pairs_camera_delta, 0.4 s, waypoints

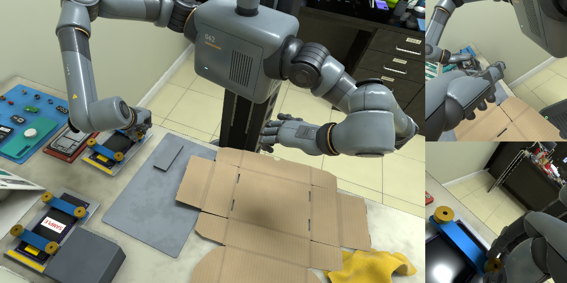R -235 -25 842, -5 63 78, 27 -74 62, 17, tips 16 30 123, 25 63 124, 6 64 124, -13 40 60. L 184 15 666, -3 44 90, 87 45 -19, 0, tips 67 -95 79, 27 -81 105, 6 -85 111, -16 -79 106. Camera 1516, 5 -64 -77

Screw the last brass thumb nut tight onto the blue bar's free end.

R: position x=+0 y=-2 z=+2 rotation rx=-2.7 ry=+32.6 rz=+39.9 grip=-15 thumb thumb_x=+3 thumb_y=+21 thumb_z=-7 index index_x=-1 index_y=-9 index_z=-3 middle middle_x=+0 middle_y=-12 middle_z=-5 ring ring_x=+0 ring_y=+1 ring_z=-2 | L: position x=-1 y=+0 z=+0 thumb thumb_x=-1 thumb_y=+0 thumb_z=+0 index index_x=+0 index_y=+0 index_z=+0 middle middle_x=+0 middle_y=+0 middle_z=+0 ring ring_x=+0 ring_y=+0 ring_z=-1
